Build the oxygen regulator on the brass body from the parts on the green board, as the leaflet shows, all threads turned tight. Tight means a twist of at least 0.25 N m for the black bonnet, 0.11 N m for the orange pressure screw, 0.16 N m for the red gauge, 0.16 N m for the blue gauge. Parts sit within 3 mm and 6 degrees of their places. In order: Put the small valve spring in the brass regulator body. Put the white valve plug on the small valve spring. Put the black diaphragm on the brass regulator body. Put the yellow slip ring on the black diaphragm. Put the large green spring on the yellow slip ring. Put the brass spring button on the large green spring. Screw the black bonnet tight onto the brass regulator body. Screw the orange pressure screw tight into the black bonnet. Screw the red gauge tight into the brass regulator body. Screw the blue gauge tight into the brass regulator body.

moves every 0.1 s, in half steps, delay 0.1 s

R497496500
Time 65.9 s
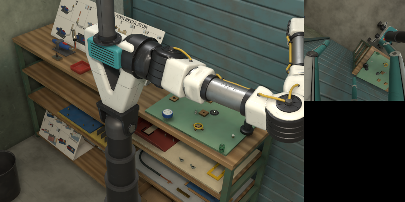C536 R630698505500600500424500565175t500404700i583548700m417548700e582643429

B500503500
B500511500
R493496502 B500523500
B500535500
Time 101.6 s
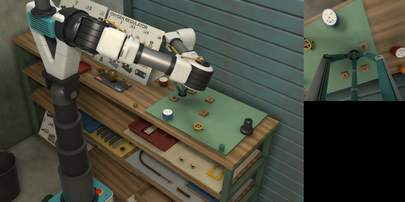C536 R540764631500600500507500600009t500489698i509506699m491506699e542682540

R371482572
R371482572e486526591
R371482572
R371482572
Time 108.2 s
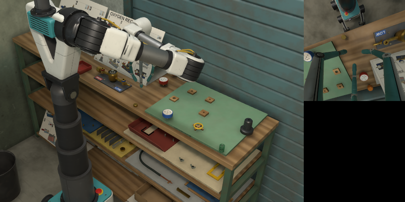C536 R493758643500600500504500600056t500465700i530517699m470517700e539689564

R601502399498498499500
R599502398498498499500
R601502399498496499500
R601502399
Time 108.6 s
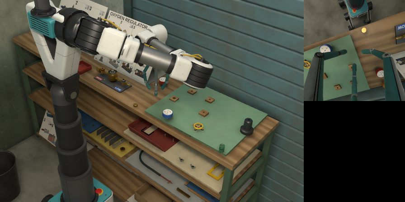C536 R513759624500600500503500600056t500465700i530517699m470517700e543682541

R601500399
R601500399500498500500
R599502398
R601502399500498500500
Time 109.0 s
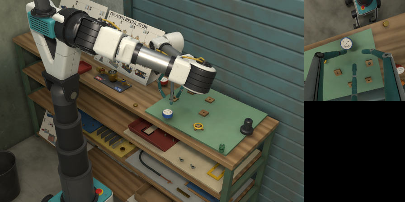C536 R530759607500600500501500600056t500465700i530517699m470517700e542673520

R601502399
R601502399498498499500
R601504399498498499500
R588514412
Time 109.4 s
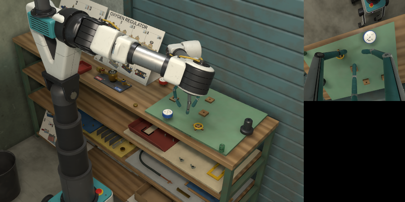C536 R547760591500600500500500600056t500465700i530517699m470517700e537663505

R563536435500498500500
R535550462
R514548483
R504536495
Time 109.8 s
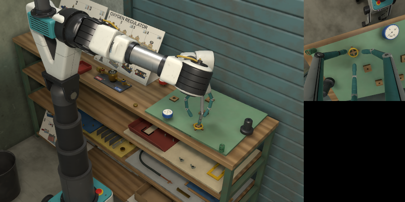C536 R557766581499600500499500600056t500465700i530517699m470517700e534659498

R498518499
hold
hold
hold
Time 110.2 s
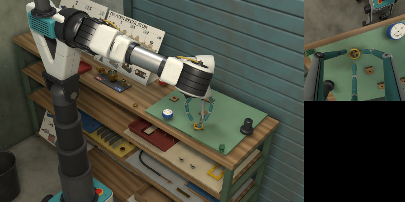C536 R558770580500600500499500600056t500465700i530517699m470517700e534661499

R496510499
R496520499
R497526500
R497524500
R497520500
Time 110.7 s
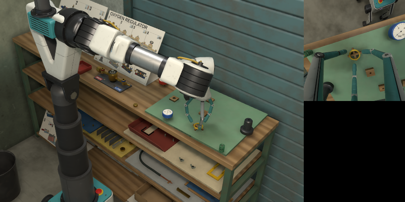C536 R558773580500600500499500600056t500465700i530517699m470517700e534662500

R497514500
R497508500
hold
hold
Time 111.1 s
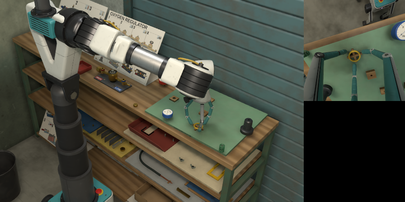C536 R558776580500600500499500600056t500465700i530517699m470517700e535663501

hold
Rt500503500i498499500m503498500
Rt500505500i496498500m505497500
Rt500505500
Rt500505500i496497500m505497500
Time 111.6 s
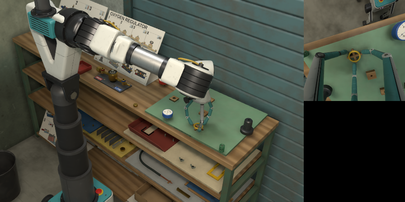C536 R558776580500600500499500600053t500467700i529517699m472516700e535663501

Rt500505500i501500500m505497500
Rt500505500i501500500m505497500
Rt500505500m505497500
Rt500505500m506498500
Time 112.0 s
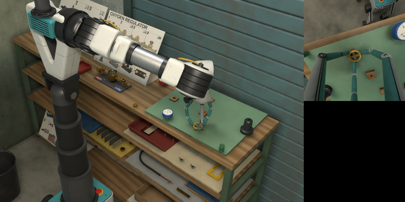C536 R558776580500600500499500600042t500475700i528515700m477512700e535663501

Rt500501500m502500500
Rt500504499i493497499m507497498
Rt500508497i487494497m512493496
Rt500511496i484492496m516491494
R496494499t500509497i488493496m514493495
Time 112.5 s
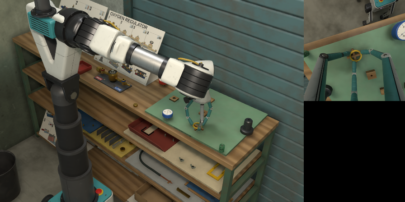C536 R558776580500600500499500600038t500478700i527515700m479511700e535663501

R497478500t500506499i490494498m511495497
R495454503
R479428519
R458414538t500507498
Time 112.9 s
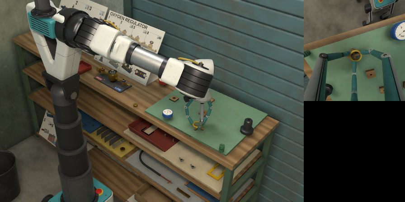C536 R558774580500600500499500600037t500478699i526515699m480511700e535662500

R430426564e513494522
R410450584e522516545
R399472598
R393484601
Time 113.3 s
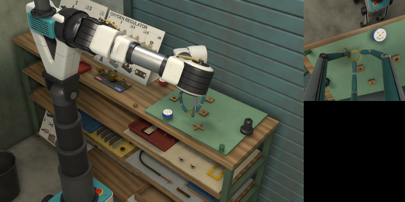C536 R549762589500600500499500600037t500478699i527515700m480512700e536661502

R392488602
R391490601
R389490603
R391490601
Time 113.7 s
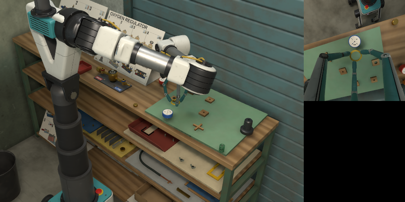C536 R531760606500600500499500600037t500478699i527515700m480512700e541670517

R389488603e510552618
R391490601i489495497m510493497e505548624
R391490601e498544629
R392490603
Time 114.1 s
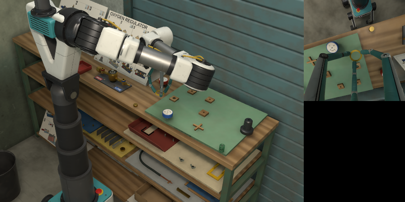C536 R516759621500600500499500600037t500478699i527515700m480512700e543680537

R391488601
R391488601
R389488603
R389490603
